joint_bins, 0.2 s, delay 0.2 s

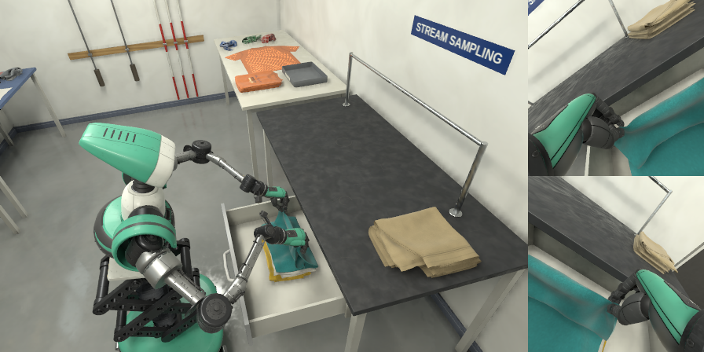R joints 67 51 -62 110 28 -62 63, 621 -154 781, 22 10 -97, 98 -1 22, 1, tips 16 36 124, 22 51 126, 8 53 125, -13 47 122, -27 49 110. L joints 86 40 -84 105 27 -64 77, 625 67 780, 22 -11 -97, -97 2 -22, 0, tips 16 -37 124, 22 -52 126, 2 -48 125, -13 -47 121, -28 -49 109. Torso joints 142. Base. Camera 330 -965 1830, 16 77 -62, 96 -26 -7

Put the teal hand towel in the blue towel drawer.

124 131 127 132 126 128 131 0 128 128 128 128 128 128 128 128 128 128 128 128 128 128 128 124 130 127 133 125 126 131 0 128 128 128 128 128 128 128 128 128 128 128 128 128 128 128 128 128 128 128
